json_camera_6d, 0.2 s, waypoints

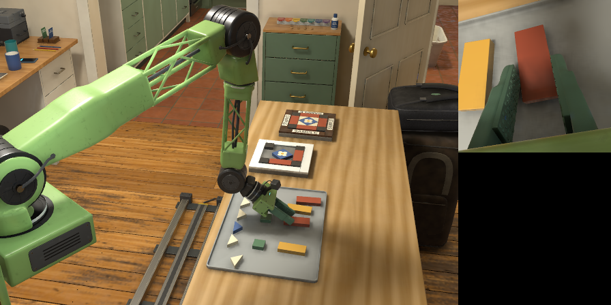R 204 211 1751, 80 57 16, -17 48 -86, 33. Base. Camera 1886, -1 -87 -49
{"arm": {"position": [0.204, 0.211, 1.751], "rotation": [0.570, -0.662, -0.487, -0.171, 0.484, -0.858], "gripper": 0.033}, "base": [0.000, 0.000, 0.000]}

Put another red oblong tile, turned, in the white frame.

{"arm": {"position": [0.194, 0.125, 1.783], "rotation": [0.733, -0.640, -0.230, -0.067, 0.268, -0.961], "gripper": 0.029}, "base": [0.000, 0.000, 0.000]}
